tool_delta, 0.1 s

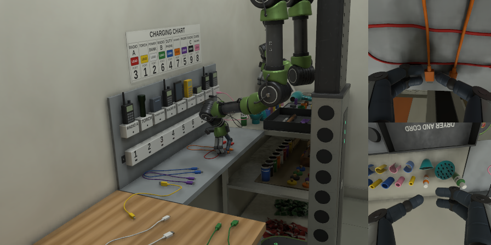R 438 428 2224, -20 97 10, -48 -1 -88, 21, tips 0 -19 129, 12 19 131, -12 19 131. L 161 645 1704, 16 98 -12, 56 1 83, 20, tips 0 19 129, 12 -18 130, -12 -19 130. Base. Camera 646, -2 27 96, 100 6 0

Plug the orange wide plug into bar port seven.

R499500500500500500501t500500500i500500500m500500500 L500499504500499500492t500497501i500503501m500504500 B500500500
